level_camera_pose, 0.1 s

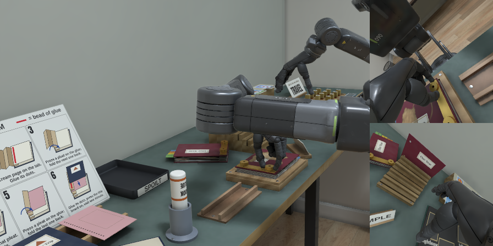R 357 308 1467, 0 100 0, -82 0 57, 96, tips 15 -12 123, 21 106 124, 4 106 125, -13 107 122, -28 104 102. L 204 436 1114, 0 100 0, -77 0 63, 12, tips 15 -28 125, 15 -66 125, 6 -44 74, -10 -41 66, -21 -39 60. Base. Camera 495, -2 26 96, 100 6 0
R589577617500600500418500557096t500500500i500500500m500500500r500500500l500500500 L551609528500600500423500563012t500500500i500500500m500500500r500500500l500500500 B500500500

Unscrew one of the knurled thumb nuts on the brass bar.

L551609529500600500418500557000t501489497i501508498m500500499r500500499l500500499
